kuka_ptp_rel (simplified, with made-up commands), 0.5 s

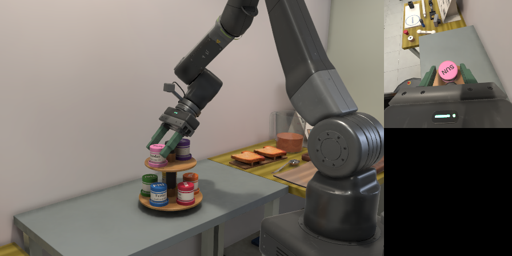R joints -16 40 89 54 60 64, 483 243 966, -12 69 -71, 99 17 0, 60. Torso joints 486. Camera -567 652 1309, 87 -42 -24, -43 -90 1

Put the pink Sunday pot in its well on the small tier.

PTP_REL {A1 0.92, A2 -3.62, A3 -1.38, A4 -2.41, A5 4.77, A6 2.52}
